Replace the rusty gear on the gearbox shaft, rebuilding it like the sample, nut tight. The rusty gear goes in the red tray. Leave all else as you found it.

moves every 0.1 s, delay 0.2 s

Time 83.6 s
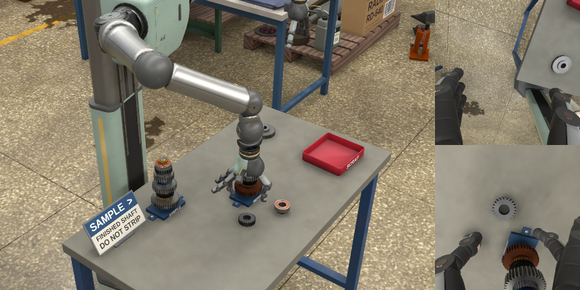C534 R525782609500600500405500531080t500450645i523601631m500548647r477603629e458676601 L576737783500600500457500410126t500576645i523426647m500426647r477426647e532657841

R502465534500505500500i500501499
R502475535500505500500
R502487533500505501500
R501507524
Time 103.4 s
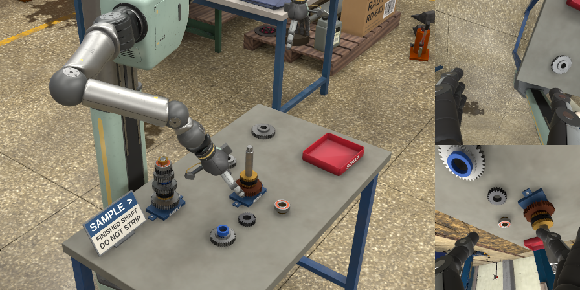C534 R515772609551584518467500594089t500446645i523603629m500552647r477603629e408688593 L576737783500600500457500410126t500576645i523426647m500426647r477426647e532657841

R517518545e537502497
R513529534
R508534521
R503530511
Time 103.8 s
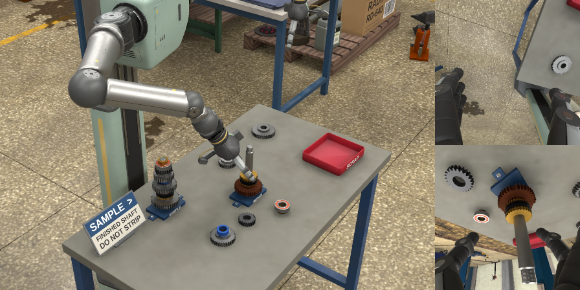C534 R523776627551584518466500594089t500446645i523603629m500552647r477603629e419688592 L576737783500600500457500410126t500576645i523426647m500426647r477426647e532657841

R500519504
R499508500
hold
hold
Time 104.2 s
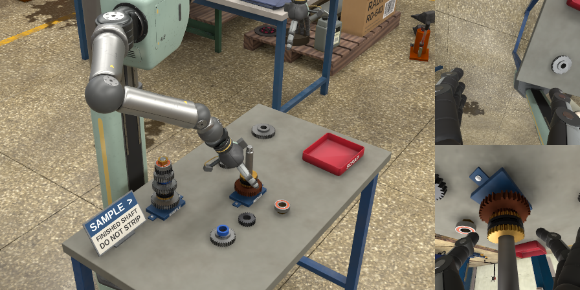C534 R526789633551584518466500594089t500446645i523603629m500552647r477603629e427693593 L576737783500600500457500410126t500576645i523426647m500426647r477426647e532657841

hold
Rt500503500m500497500
Rt500505500m500496500
R498499500500499500500m500496500
Rm500495500
Rt500502500m500495500
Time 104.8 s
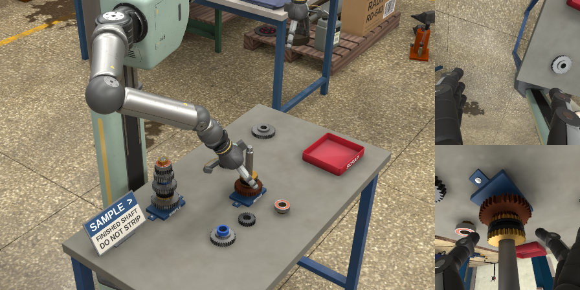C534 R526789633551584518466500594085t500447645i523603629m500550647r477603629e427693593 L576737783500600500457500410126t500576645i523426647m500426647r477426647e532657841

Rt500502500m500495500
Rt500503500m500495500
Rt500504500m500495500
Rm500495500
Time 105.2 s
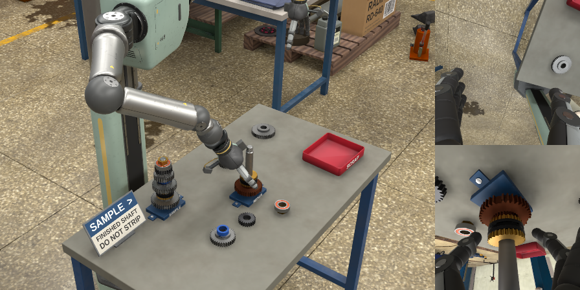C534 R525789633551584519466500594076t500450645i523603629m500545647r477603629e427693593 L576737783500600500457500410126t500576645i523426647m500426647r477426647e532657841

Rt500504500m500495500
Rm500495500
Rt500504500m500495500
Rt500505500m500495500
